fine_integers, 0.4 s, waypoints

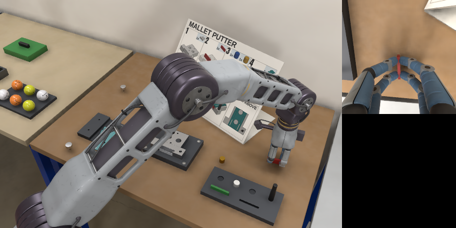R 870 -373 29, 0 0 -100, 99 15 0, 1, tips 18 -9 146, 18 8 146, -18 8 146, -18 -9 147. Base. Camera 108 -421 842, 65 36 -67, 48 -88 -1
87047,-37340,2904,-20442,-23845,-54,110,1842,-910,14631,1842,800,14617,-1842,845,14648,-1842,-857,14656,0,0,0

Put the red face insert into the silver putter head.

85290,-33221,8346,-20799,-23505,71,0,1842,202,14097,1842,-794,13792,-1842,-865,13810,-1842,862,13814,-1,-9,0
